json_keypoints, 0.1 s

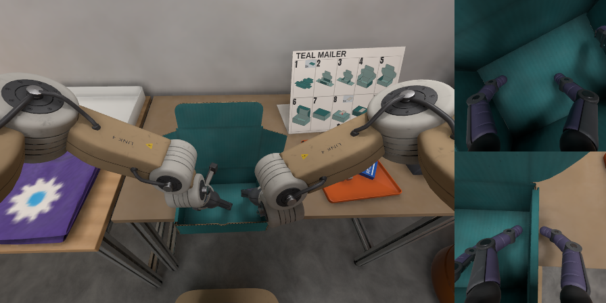R 416 -107 40, 60 1 -80, 2 -100 0, 29, tips 0 -22 145, 0 24 146. L 402 37 18, 39 -16 -91, -40 -91 -1, 82, tips 0 50 146, 0 -49 146. Base. Head -1 49. Camera 95 -2 600, 65 -1 -76, -2 -100 0
{"right": {"points": [344.0, -107.7, 135.2, 416.1, -82.1, 39.5, 416.9, -131.4, 39.6], "thumb": [0.0, -21.6, 145.1], "index": [0.0, 24.3, 146.0]}, "left": {"points": [355.0, 56.3, 127.1, 380.9, -10.2, 17.9, 422.4, 83.3, 18.7], "thumb": [0.0, 50.0, 145.9], "index": [0.0, -48.8, 146.3]}, "base": [0.0, 0.0, 0.000], "head": [-0.022, 0.861]}

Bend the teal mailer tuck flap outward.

{"right": {"points": [339.8, -107.4, 166.7, 408.0, -80.4, 68.2, 408.7, -133.1, 68.3], "thumb": [0.0, -24.1, 145.7], "index": [0.0, 24.5, 146.7]}, "left": {"points": [354.7, 57.4, 119.7, 382.1, -2.2, 10.1, 417.8, 77.3, 10.5], "thumb": [0.0, 48.7, 146.5], "index": [0.0, -45.4, 147.5]}, "base": [0.0, -0.1, 0.000]}
